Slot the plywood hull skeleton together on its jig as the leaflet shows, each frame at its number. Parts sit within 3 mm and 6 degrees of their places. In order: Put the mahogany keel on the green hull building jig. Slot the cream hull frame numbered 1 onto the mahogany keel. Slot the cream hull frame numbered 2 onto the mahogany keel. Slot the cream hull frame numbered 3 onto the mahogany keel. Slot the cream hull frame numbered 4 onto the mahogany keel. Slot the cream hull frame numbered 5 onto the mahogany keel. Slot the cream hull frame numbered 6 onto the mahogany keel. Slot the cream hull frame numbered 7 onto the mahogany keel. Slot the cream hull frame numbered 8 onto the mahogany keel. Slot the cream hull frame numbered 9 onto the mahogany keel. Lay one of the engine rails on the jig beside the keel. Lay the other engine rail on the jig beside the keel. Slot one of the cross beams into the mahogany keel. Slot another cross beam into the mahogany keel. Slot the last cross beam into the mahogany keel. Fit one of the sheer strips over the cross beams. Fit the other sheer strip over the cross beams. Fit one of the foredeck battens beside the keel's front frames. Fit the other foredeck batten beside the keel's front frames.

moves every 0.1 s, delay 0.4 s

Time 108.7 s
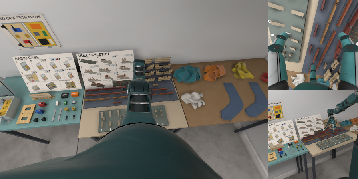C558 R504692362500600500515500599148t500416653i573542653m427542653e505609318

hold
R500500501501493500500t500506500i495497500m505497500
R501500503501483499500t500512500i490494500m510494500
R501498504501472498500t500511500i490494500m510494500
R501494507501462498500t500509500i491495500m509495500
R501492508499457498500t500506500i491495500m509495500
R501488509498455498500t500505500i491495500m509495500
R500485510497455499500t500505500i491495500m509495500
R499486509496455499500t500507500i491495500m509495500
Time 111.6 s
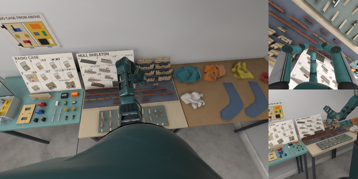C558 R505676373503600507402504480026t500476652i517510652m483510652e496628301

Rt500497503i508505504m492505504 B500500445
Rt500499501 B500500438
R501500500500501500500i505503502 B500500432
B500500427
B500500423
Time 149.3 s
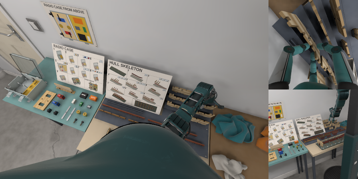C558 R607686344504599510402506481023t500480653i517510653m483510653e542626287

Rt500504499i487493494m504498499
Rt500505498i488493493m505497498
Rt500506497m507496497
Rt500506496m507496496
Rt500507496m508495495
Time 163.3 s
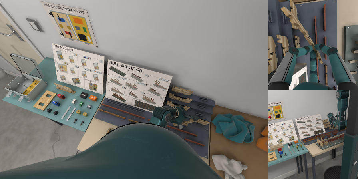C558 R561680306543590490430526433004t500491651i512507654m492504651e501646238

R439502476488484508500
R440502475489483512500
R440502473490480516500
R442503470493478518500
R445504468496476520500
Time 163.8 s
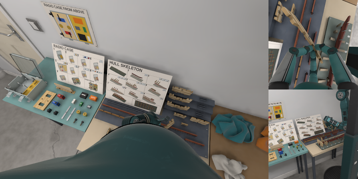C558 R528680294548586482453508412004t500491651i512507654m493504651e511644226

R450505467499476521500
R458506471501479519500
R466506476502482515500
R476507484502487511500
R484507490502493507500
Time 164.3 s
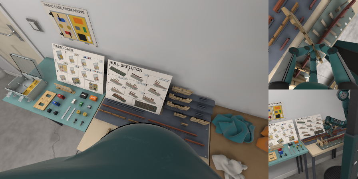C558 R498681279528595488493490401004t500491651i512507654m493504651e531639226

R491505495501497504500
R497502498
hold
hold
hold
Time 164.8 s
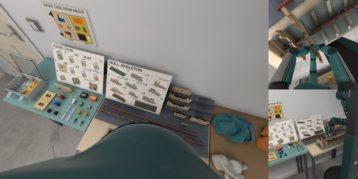C558 R484685270511599497519495402004t500491651i512507654m493504651e544636236

hold
hold
hold
hold
R499500499
hold
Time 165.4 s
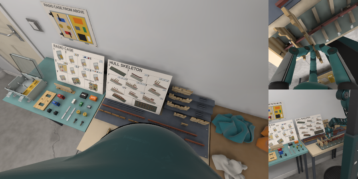C558 R484685269510599497520495402004t500491651i512507654m493504651e544636235

hold
hold
R500503501501500499500
R499507501503501498500
R499512500
R500516500
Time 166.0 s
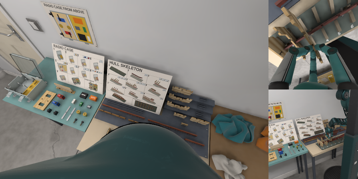C558 R483685269510599497519495402004t500491651i512507654m493504651e544636236

R501515500
R500512500
R500510500
R500510500
R500508500
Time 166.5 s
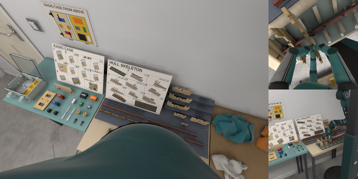C558 R483691269512599499518497402004t500491651i512507654m493504651e544636238

R500505500
hold
hold
Rt500493500i502501500m493504499
Rt500489499i504502500
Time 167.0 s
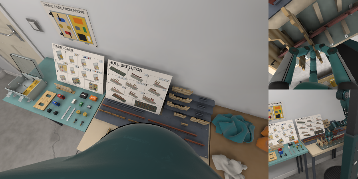C558 R483696270512599500519497402004t500491651i512507654m493504650e544636239

Rt500491498i505503500
Rt500493500i503502500m492505500
Rt500500502i501500500m496502502
Ri499500499m499501502
Rm501499502
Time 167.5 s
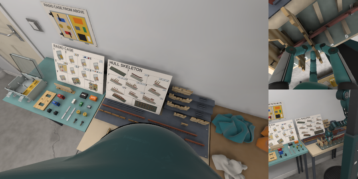C558 R483696270512599500519497402017t500482650i515508653m487508649e544636239

Rm502499501
hold
Rm501500501
hold
hold
R500486500t500497501i503502500m497502500
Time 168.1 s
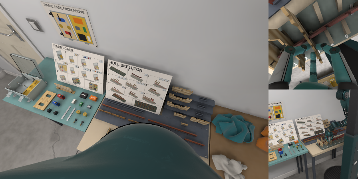C558 R483696270512599500519497402019t500482652i515509653m484509652e544636239

R501472501500501499500
R506466509499503497500t500497500
R513469518498506494500
R520477525499509491500
R525486530499511489500
R531491535500512489500
R536493537501512489500
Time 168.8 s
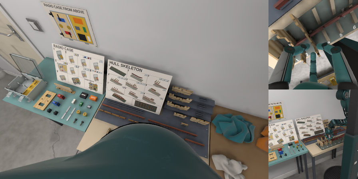C558 R485685272514599498515496401025t500479653i518510653m482511652e539637232

R540494538503512490500
R544494539505513492500
R547493539507514494500
R548493539508515495500
R549494538509516497500
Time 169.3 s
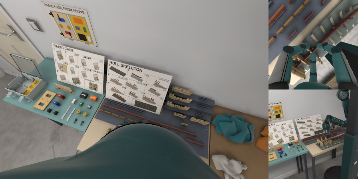C558 R501678289531595493493494400026t500479652i518510653m481511652e518643226

R550494537510517499500
R550494536511517501500
R550495535511518503500
R551497535511520504500
R552497535511521506500
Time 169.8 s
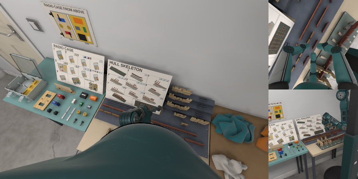C558 R527674310535593494465507406026t500479652i518510653m481511652e504646237

R552498535511522507500
R552499534511524509500
R551500534510525510500
R551500534509526511500
R548502532507525511500
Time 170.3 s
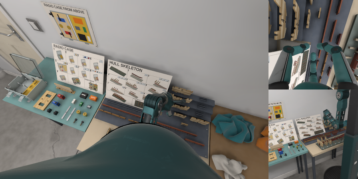C558 R557672330524597501430519431026t500479652i518510653m481511652e509645261

R542505528506523510500
R529507521504517507500
R516508513503510504500
R506506506
R500502502501501500500
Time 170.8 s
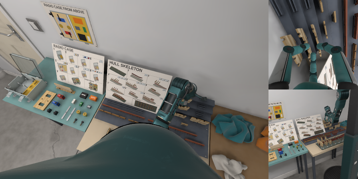C558 R580672346508599507406510467026t500479652i518510653m481511652e527635284

hold
hold
hold
hold
hold
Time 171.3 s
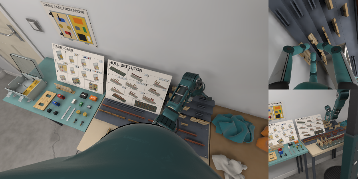C558 R587675351503599510402505480026t500479652i518510653m481511652e531631288

R500509500
R500518500
R500522500
R500520500
R500516500
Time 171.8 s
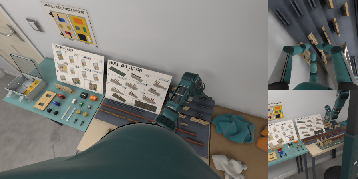C558 R587675351503599510402505480026t500479652i518510653m481511652e531631288

R500511500
R499506500
hold
R500500500
hold
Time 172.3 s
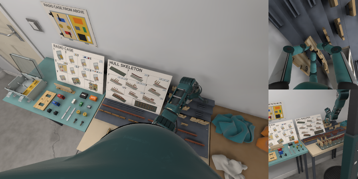C558 R587685351503600509402505480026t500479652i518510653m481511652e530632287

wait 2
Rt500509500i490494498m508496500
hold
Ri490494498m507496500
Rt500504500i490494496
Rt500505500i489494496m505497499
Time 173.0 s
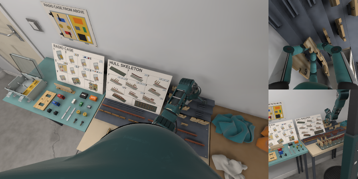C558 R587686351503599510402505480023t500480652i516509652m483510653e530632287

Rt500506499i489494495m506496498
Rt500507498m508495497
Rt500507496m509495495
Rt500507495m509495494
Rt500506494m507496494
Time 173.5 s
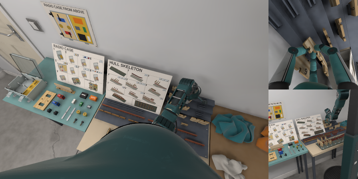C558 R587686351503599510402505480009t500487654i510506653m489507654e530632287

hold
hold
R500493501
R500486501
R500480501
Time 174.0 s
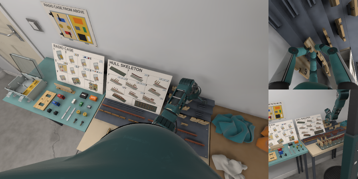C558 R587686351503599510402505480005t500490650i511507653m492505651e530632287

R500477500
R500477500
R500481500
R500489500
hold
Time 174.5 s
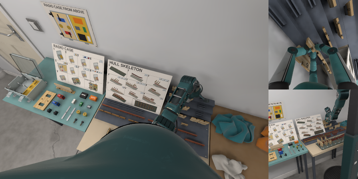C558 R586677351504599510402506480004t500491649i512507653m492504650e531632287

hold
hold
B496500500
B484500500
B469500500
B456500499
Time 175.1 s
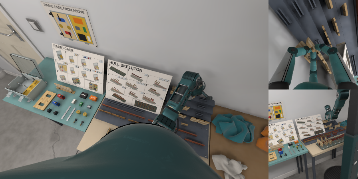C558 R586673351503599510402505480004t500491649i512507653m492504650e531631288

B448500499
B447500499
B453500500
B464500500
B480500500
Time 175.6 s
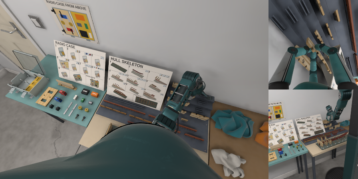C558 R586674350503600509402505480004t500491649i512507653m492504650e531631284

hold
hold
hold
hold
hold
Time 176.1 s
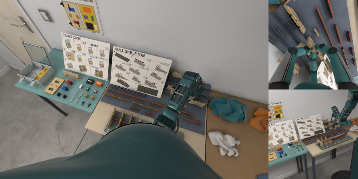C558 R587673352503599510402505480004t500491649i512507653m492504650e531631290

hold
hold
hold
R498501502501509499500
R495501503503519497500
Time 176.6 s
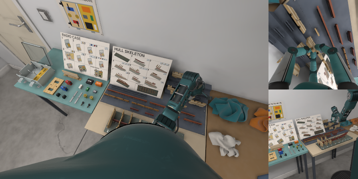C558 R587673351503599510402505480004t500491649i512507653m492504650e531631289

R492503504505527496500
R491505505506533495500
R490507506507537495500
R490508506508538495500
R490509506510537495500
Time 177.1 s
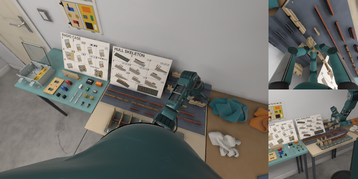C558 R585674352509599512400509505004t500491649i512507653m492504650e529631290

R489509506511537495500
R488510505511536495500
R488510504512535495500
R488510504513534495500
R487510505514533496500
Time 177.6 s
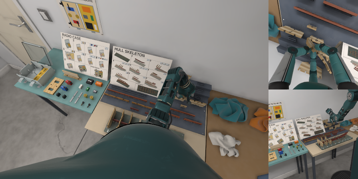C558 R580678355527595516423511563004t500491649i512507653m492504650e525628297

R486510503515533496500
R486510502516533496500
R484510500517534497500
R482509499518534497500
R480508496519535498500
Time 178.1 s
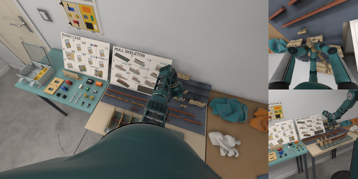C558 R573684357547587515483492598004t500491649i512507653m492504650e522623304

R478507494521537499500
R474505490523538500500
R471503487523538502500
R469501483523537504500
R468499479523538506500
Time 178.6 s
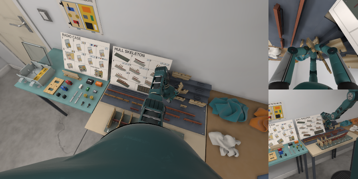C558 R564688356558581510537463585004t500491649i512507653m492504650e519625302

R466496475522538508500
R464494473520538510500
R463493471519539512500
R463493470518539512500
R463492469516540512500
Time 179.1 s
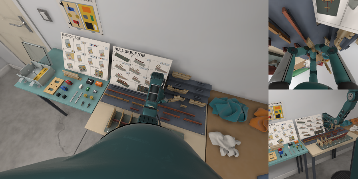C558 R548689347557582502580444521004t500491649i512507653m492504650e513638283

R463493469514540513500
R465494470512540513500
R467496471510539512500
R469498473508536511500
R473500477507532510500
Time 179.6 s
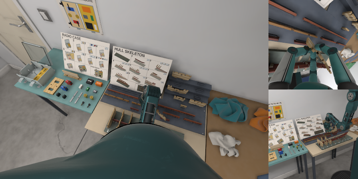C558 R525685329534594497573472438004t500491649i512507653m492504650e506646258

R481502483505524508500
R488503489502516505500
R494503495500508503500
hold
R500500500500500500500
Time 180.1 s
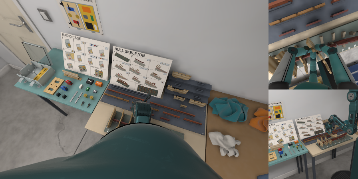C558 R511684317514599497530493405004t500491649i512507653m492504650e503646238

hold
hold
hold
hold
R500504501497502498500
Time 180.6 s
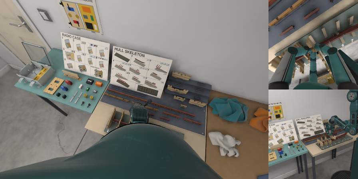C558 R508685314510599497520495402004t500491649i512507653m492504650e503646236

R500508501495503497500
R500512501496502498500
R500515500
R500514499
R500512499
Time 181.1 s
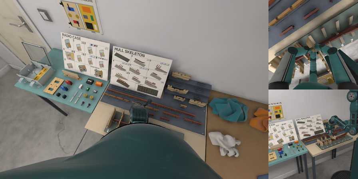C558 R508686315512599494518492402004t500491649i512507653m492504650e503646238

R500511500
R500511500
R500508500
R500505500
hold
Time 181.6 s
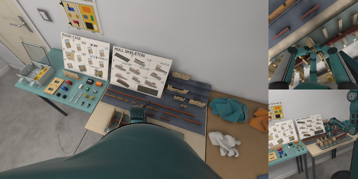C558 R508694315513599491517489402004t500491649i512507654m492504650e504646237

hold
hold
Rt500493500i503502500m493504499
Rt500490500i504503500
Rt500489500i505503500m493504499
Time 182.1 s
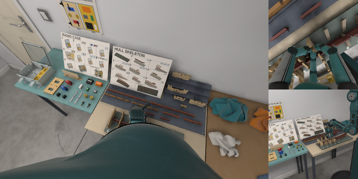C558 R508696315513599491517489402004t500491649i512507654m492504650e504646237

Rt500495501i503502500m492504501
Rt500500502i500500499m497502502
Rt500502503m499500503
hold
Rm502499502
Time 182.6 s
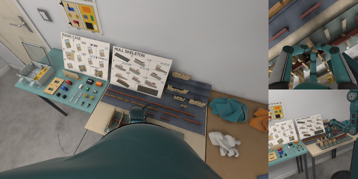C558 R508696314513599491517489402020t500481649i516509653m485509649e504646237

hold
hold
hold
R500486500t500496501i503502500m497502500
R502472501
R511462509501502500500
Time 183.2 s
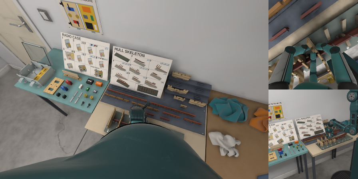C558 R508696314513599491517489402019t500483652i515509653m485509652e504646237

R523461517502504501500t500499500
R535470526504506501500
R544482531505508501500
R549489534505509500500
R550492534505509500500
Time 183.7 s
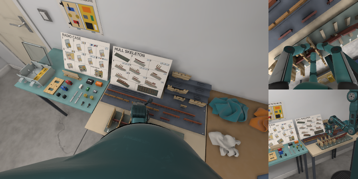C558 R515680320511599494513492401026t500479653i518510653m482511652e503647244

R550494534505508501500
R550496533505508501500
R550497533505509500500
R550498534505509500500
R550500534506509501500
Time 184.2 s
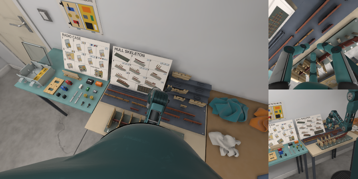C558 R538675336509600500499500400026t500479653i518511653m481511653e510645263

R550502533506509501500
R550504533505509501500
R548506533505509501500
R543509529505508501500
R536511524505507501500
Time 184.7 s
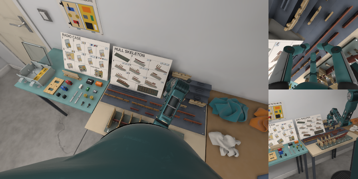C558 R565675355507599508482509402026t500479653i518511653m481511653e524638279

R524512517
R513512509502502500500
R504508504
R500503501
hold
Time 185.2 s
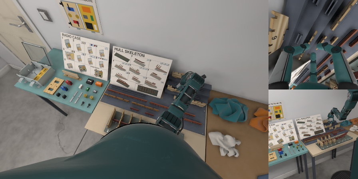C558 R586679369505599513469514406026t500479653i518511653m481511653e538626292

hold
hold
hold
hold
R499509500
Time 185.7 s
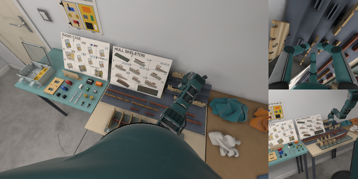C558 R587681370505599514469515406026t500479653i518511653m481511653e539625293

R499517501501501500500
R499521501
R500520500
R500516500
R500511500
R500505500
hold
